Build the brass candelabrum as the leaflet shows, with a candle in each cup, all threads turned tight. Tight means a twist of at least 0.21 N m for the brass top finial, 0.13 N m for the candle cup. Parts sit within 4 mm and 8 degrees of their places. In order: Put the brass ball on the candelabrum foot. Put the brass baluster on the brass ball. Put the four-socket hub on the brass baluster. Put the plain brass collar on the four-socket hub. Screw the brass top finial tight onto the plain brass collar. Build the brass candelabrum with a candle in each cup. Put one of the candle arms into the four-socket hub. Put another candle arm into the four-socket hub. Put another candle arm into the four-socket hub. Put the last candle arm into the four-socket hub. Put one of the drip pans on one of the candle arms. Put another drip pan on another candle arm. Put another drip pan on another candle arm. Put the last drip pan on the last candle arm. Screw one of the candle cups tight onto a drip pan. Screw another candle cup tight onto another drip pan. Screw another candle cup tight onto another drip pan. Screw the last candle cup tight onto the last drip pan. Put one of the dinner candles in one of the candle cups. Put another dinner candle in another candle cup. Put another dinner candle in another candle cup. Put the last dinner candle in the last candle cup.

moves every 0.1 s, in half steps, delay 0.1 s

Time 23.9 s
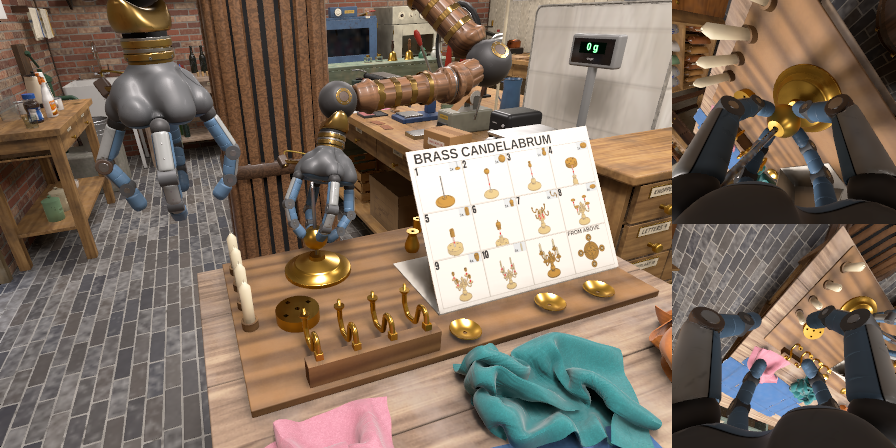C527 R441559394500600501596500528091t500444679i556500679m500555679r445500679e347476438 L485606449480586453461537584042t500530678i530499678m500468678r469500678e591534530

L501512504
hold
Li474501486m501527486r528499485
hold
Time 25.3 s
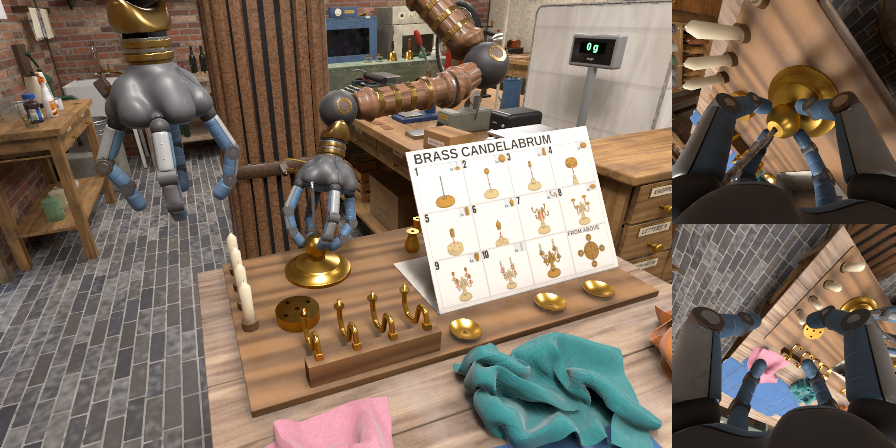C527 R441559394500600501596500528091t500444679i556500679m500555679r445500679e347476438 L485610449480586453461537584056t500537678i537499678m500462679r463499679e590535531

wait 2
L502498503
hold
L502494506
L507472517
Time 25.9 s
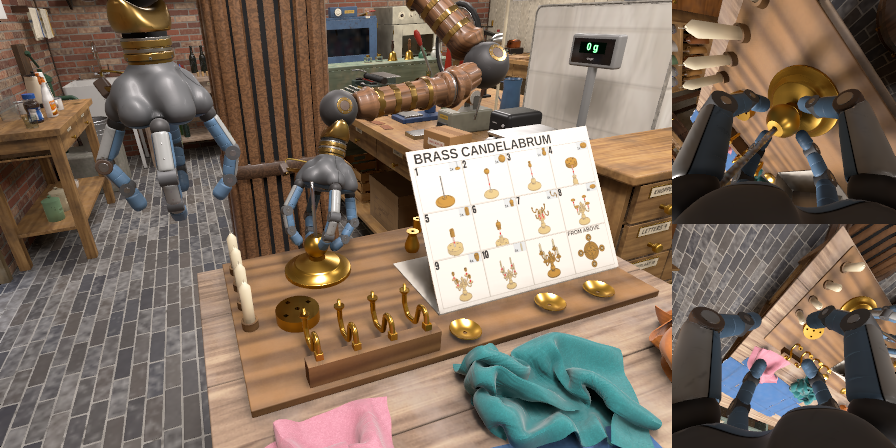C527 R441559394500600501596500528091t500444679i556500679m500555679r445500679e347476438 L485609449480586453461537584062t500540678i540500678m500459679r459500679e590535531

L513448530
L523434543e537470511
L534434552503502498500
L555456554511506492500
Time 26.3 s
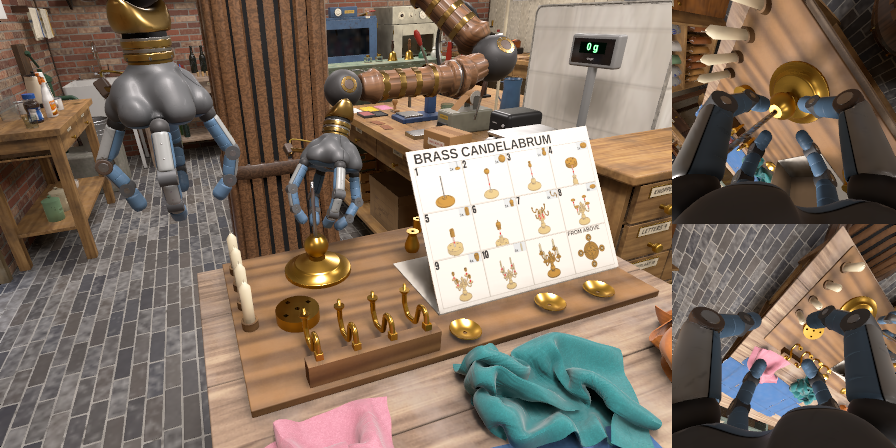C527 R441559394500600501596500528091t500444679i556500679m500555679r445500679e347477438 L489598456480586453461537584062t500540678i540500678m500459679r459500679e596532533

L571480553518508487500
L582496547522508487500e552428500
L588504541524510486500
L594506527527510486500
